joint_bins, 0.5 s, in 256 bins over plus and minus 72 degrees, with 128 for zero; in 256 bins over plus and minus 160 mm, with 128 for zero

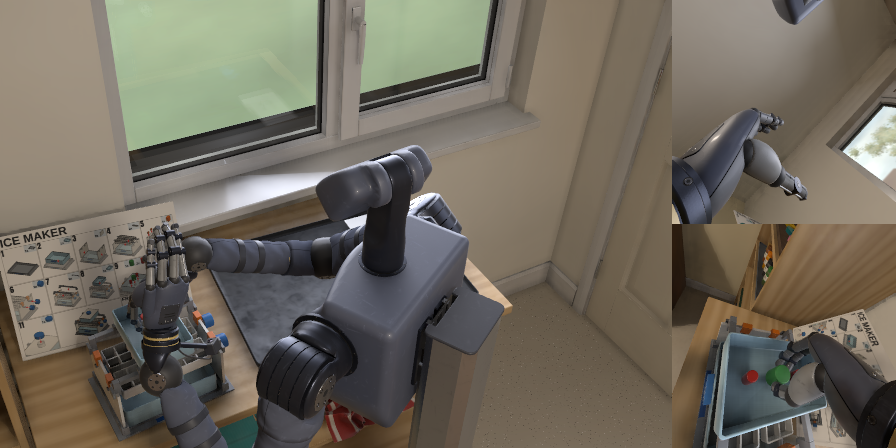R joints 45 7 -51 91 27 -77 22, 560 62 199, 0 1 -100, 83 56 1, 22, tips 15 27 124, 25 64 125, 6 64 125, -10 43 56, -22 42 51. L joints 1 14 7 138 -26 30 51, 393 168 589, 73 -49 47, 56 4 -83, 96, tips 15 12 123, 21 -106 124, 4 -106 125, -13 -107 122, -28 -104 102. Torso joints 813. Base. Camera -402 930 1532, 39 -66 -64, -85 -53 3

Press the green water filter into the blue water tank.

127 128 128 126 128 130 127 19 128 128 128 128 128 128 128 128 128 128 128 128 128 128 128 128 128 128 127 128 128 128 255 128 128 128 128 128 128 128 128 128 128 128 128 128 128 128 128 128 128 128
